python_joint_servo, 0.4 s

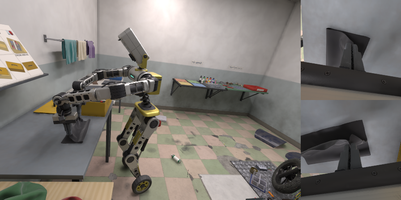R joints 81 3 -90 64 -94 77 -101, 505 58 893, 2 16 -99, -32 -94 -16, 2. L joints 90 29 -108 56 101 -81 -81, 558 255 886, -10 3 -99, 95 -28 -11, 2. Torso joints 417. Base. Camera 492 1041 1400, -45 -82 -35, -89 44 13
right.servo_j([1.416, 0.048, -1.575, 1.111, -1.647, 1.344, -1.756])
right.gripper.move(0.002)
left.servo_j([1.571, 0.508, -1.890, 0.976, 1.767, -1.418, -1.414])
left.gripper.move(0.002)
torso.move(0.417)
base.move(0.000, 0.000, 0.000)

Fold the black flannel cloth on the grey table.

right.servo_j([1.371, 0.001, -1.571, 0.947, -1.627, 1.321, -1.886])
right.gripper.move(0.005)
left.servo_j([1.504, 0.403, -1.877, 0.773, 1.774, -1.428, -1.505])
left.gripper.move(0.003)
